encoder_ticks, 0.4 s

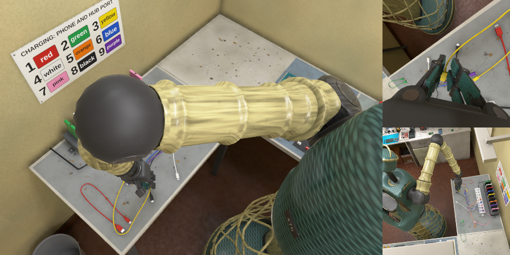R joints 119 -13 -16 121 42 -25 56, 505 -293 124, -31 -6 -95, 94 -16 -30, 15. Torso joints 806. Camera 506 108 1117, -17 -51 -84, -98 20 7
3407,1899,1866,3421,2529,1760,2689,15,806

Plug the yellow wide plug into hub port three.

3403,1935,1861,3401,2355,1693,2498,6,806
